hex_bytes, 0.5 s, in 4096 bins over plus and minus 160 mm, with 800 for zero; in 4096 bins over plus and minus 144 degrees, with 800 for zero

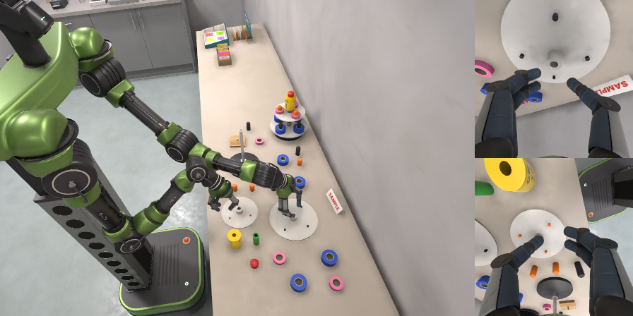R -122 943 616, 0 100 1, -99 0 17, 31, tips 0 -25 146, 12 24 147, -12 24 146. L 154 970 611, 31 91 -28, 67 0 74, 40, tips 0 29 145, 12 -28 146, -12 -28 146. Base. Camera 1044, -5 73 68, 100 7 0

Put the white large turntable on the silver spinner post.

7FC8027FC800800800C0180080080080080080080080080080E801828800800800AE1800800800800800800800800800800800800
